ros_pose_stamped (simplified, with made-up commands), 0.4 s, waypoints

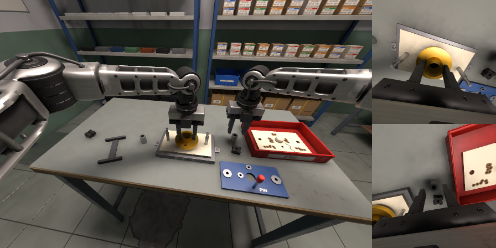R 491 -192 62, 0 0 -100, -12 -99 0, 43. L 453 7 66, 0 0 -100, -6 -100 0, 44. Base. Head 1 40. Camera 125 2 401, 76 2 -64, 2 -100 0
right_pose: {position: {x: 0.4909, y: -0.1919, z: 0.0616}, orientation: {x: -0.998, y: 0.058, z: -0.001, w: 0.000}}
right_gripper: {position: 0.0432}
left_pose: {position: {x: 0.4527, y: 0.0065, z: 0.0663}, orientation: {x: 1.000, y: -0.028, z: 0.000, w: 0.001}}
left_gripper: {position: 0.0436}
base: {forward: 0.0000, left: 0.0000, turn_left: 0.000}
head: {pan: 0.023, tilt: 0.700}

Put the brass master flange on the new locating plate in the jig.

right_pose: {position: {x: 0.4906, y: -0.1919, z: 0.0618}, orientation: {x: -0.998, y: 0.058, z: -0.001, w: 0.000}}
left_pose: {position: {x: 0.4529, y: 0.0066, z: 0.0604}, orientation: {x: 1.000, y: -0.028, z: 0.000, w: 0.001}}
left_gripper: {position: 0.0333}
base: {forward: -0.0001, left: 0.0000, turn_left: 0.000}
